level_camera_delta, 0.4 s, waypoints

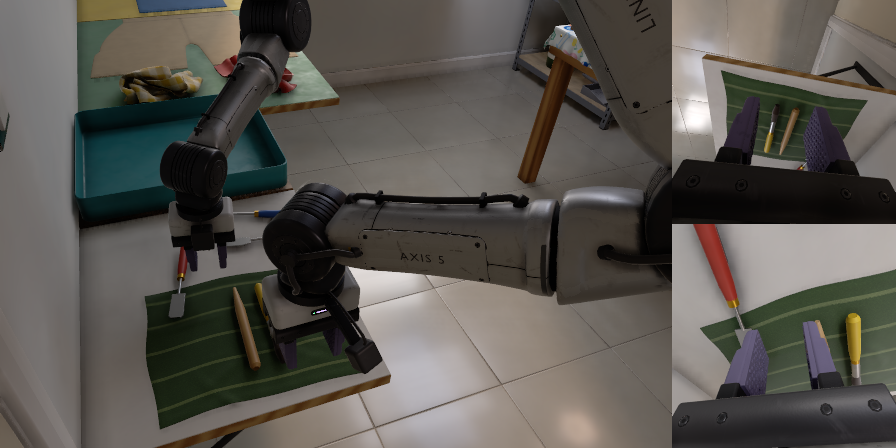R -187 606 636, 0 100 0, 98 0 20, 36. L -10 503 387, 0 100 0, -93 0 -37, 44. Base. Camera 677, 3 64 77, 100 -4 0

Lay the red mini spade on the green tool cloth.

R440500538500508500500 L500500500 B500500500
